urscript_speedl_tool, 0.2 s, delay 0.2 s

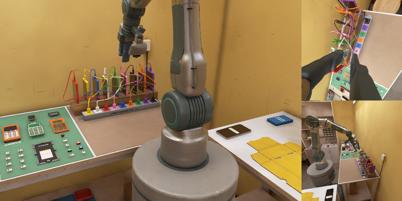R -107 336 1273, -17 93 34, 43 38 -82, 24. Base. Camera 622, 1 39 92, 100 -3 0

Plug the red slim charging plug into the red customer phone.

halt
